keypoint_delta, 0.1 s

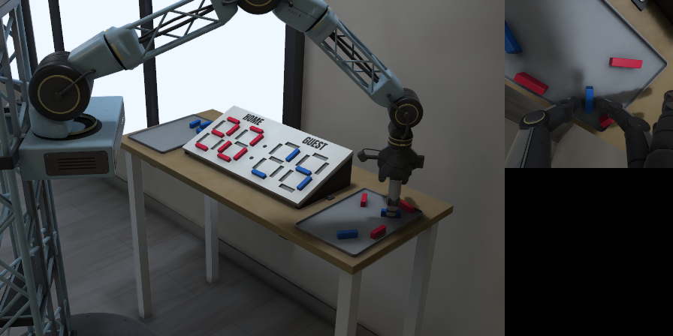R 379 782 1428, 0 100 4, 21 -4 98, 27, tips 0 -27 176, 30 125 157, 0 24 178, -30 124 157. Base. Camera 822, 0 43 90, 100 -1 0

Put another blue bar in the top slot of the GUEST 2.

R499507501505500507500501489t500505500i500499501m500494500r500500500 B500500500
